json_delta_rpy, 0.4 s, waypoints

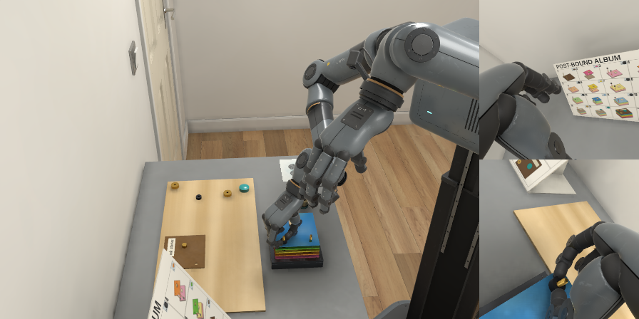R 454 -223 924, 0 2 -100, 99 -11 -1, 5, tips 17 30 107, 25 57 109, 6 45 63, -14 42 57. L 604 59 1367, 0 0 -100, -100 0 0, 96, tips 17 13 122, 29 -106 123, 6 -107 125, -18 -107 121. Base. Camera 1103 476 1858, -49 -66 -58, -79 61 -3

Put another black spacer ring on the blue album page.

{"right": {"position": {"x": 0.1, "y": 0.1, "z": 1.3}, "grip": 0.07, "thumb": {"thumb_x": 0.0, "thumb_y": -1.0, "thumb_z": 0.0}, "index": {"index_x": 0.0, "index_y": 1.0, "index_z": 0.0}, "middle": {"middle_x": 0.0, "middle_y": 0.0, "middle_z": -0.1}, "ring": {"ring_x": 0.2, "ring_y": -0.7, "ring_z": 0.4}}, "left": {"position": {"x": -0.1, "y": 0.1, "z": 0.1}}}
